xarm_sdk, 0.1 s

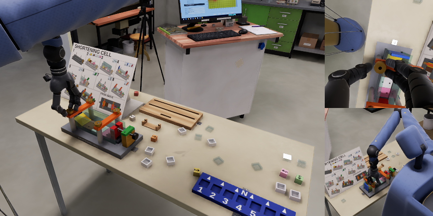R 510 -70 137, 3 0 -100, 99 10 3, 32, tips 0 -28 176, 15 26 178, -15 26 178. Base. Camera -103 -865 727, 75 40 -53, 48 -88 2
arm.set_servo_cartesian([509.7, -70.0, 137.2, 178.0, 0.1, 95.7])
arm.set_gripper_position(177)
arm.move_thumb(0.0, -27.8, 176.2)
arm.move_index(15.2, 26.4, 178.1)
arm.move_middle(-15.2, 26.3, 177.8)
base.move(0.0, 0.0, 0.0)

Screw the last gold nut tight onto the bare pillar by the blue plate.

arm.set_servo_cartesian([510.2, -70.0, 136.7, 178.1, 0.0, 95.4])
arm.set_gripper_position(134)
arm.move_thumb(0.0, -23.8, 176.2)
arm.move_index(15.2, 21.4, 178.1)
arm.move_middle(-15.2, 22.3, 177.8)
